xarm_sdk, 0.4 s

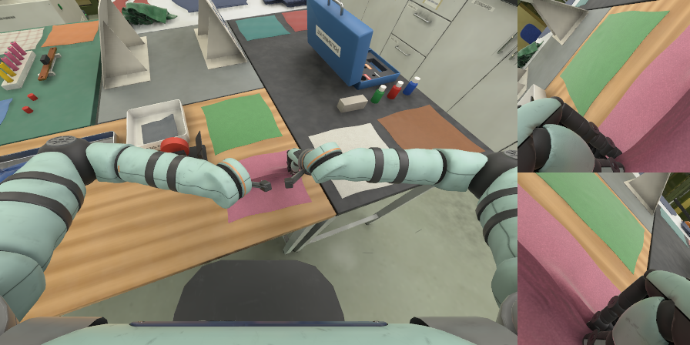R 448 -103 838, 0 0 -100, 96 26 0, 0, tips 13 32 105, 18 41 105, 4 41 105. L 396 72 863, 1 1 -100, -97 -26 -1, 0, tips 12 -31 105, 17 -43 106, 3 -41 106. Base. Head 0 52. Camera 134 -1 1349, 51 0 -86, 0 -100 0
right.set_servo_cartesian([448.1, -103.0, 837.8, 179.7, -0.2, 105.3])
right.set_gripper_position(0)
right.move_thumb(12.7, 31.9, 105.1)
right.move_index(18.0, 41.1, 105.2)
right.move_middle(3.8, 40.7, 104.8)
left.set_servo_cartesian([396.4, 72.0, 862.6, -179.5, 0.5, -75.1])
left.set_gripper_position(0)
left.move_thumb(11.8, -31.4, 105.3)
left.move_index(17.4, -43.1, 105.7)
left.move_middle(3.2, -41.1, 105.8)
base.move(0.0, 0.0, 0.0)
head.move(0.0, 51.6)

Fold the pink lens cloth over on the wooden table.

right.set_servo_cartesian([447.8, -102.6, 861.4, 179.1, -0.1, 104.9])
right.move_thumb(15.8, 56.4, 94.4)
right.move_index(15.6, 24.4, 97.3)
right.move_middle(4.1, 34.9, 101.7)
left.set_servo_cartesian([396.2, 72.2, 862.7, -179.5, 0.5, -75.1])
left.move_thumb(15.3, -57.4, 93.5)
left.move_index(16.1, -26.6, 97.9)
left.move_middle(4.1, -32.4, 101.0)
base.move(-0.1, -0.1, 0.0)
